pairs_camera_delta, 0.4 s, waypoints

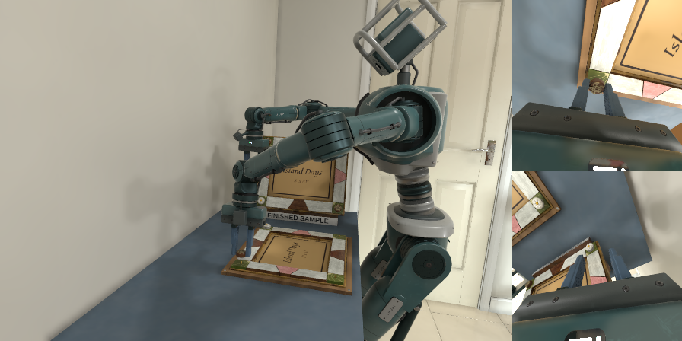R -10 -1 1365, -4 98 18, -84 -12 52, 44. L -38 212 935, -7 100 6, 96 9 -25, 27. Base. Camera 430, 4 -98 -18

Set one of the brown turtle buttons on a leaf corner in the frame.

R: position x=+0 y=+0 z=+0 | L: position x=+1 y=+4 z=-1 rotation rx=-0.2 ry=-0.1 rz=+0.0 grip=-9 | base forward=+0 left=+0 turn_left=+0.0
